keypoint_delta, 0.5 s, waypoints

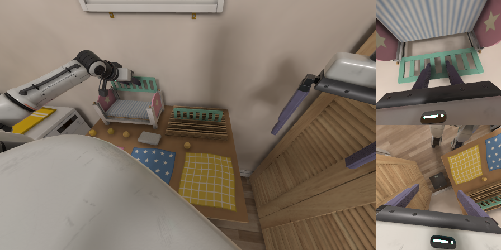R 271 224 165, -1 100 0, -79 0 62, 128. L -287 316 624, 9 64 76, -99 1 12, 46. Base. Head 38 45. Camera 477, 0 71 70, 100 0 0

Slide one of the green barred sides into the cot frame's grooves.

L500513500510500499490500501 B500500500
